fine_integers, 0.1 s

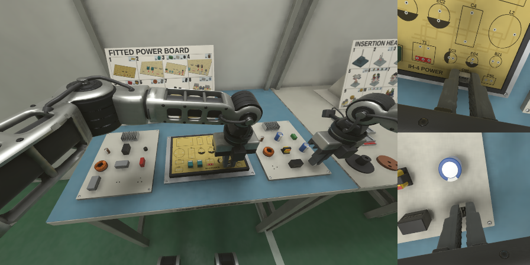R 366 -399 28, 0 0 -100, 7 -100 0, 8. L 364 -109 39, 0 0 -100, 6 -100 0, 15. Base. Head -2 46. Camera 120 -3 430, 70 -3 -72, -4 -100 0
36642,-39933,2787,31362,1052,-31,792,36372,-10931,3906,31398,908,8,1473,0,0,0,-419,7977

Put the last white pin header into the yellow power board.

36644,-39934,2586,31368,1057,-38,24,36376,-10930,3905,31402,901,-26,23,-20,0,-2,-419,7970
